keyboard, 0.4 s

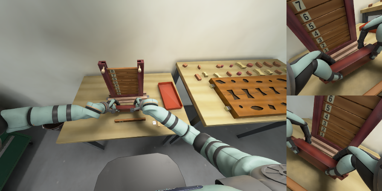R -45 562 323, -39 92 -3, -8 0 100, 24, tips 14 19 107, 17 56 107, 4 55 107. L -155 562 315, 39 92 3, 7 0 -100, 24, tips 12 -20 106, 17 -57 107, 3 -57 108. Base. Camera 1344, 1 80 60, 100 -2 0

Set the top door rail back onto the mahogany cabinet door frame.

R> d1 r87 s7 x15 L> r88 s8 x15
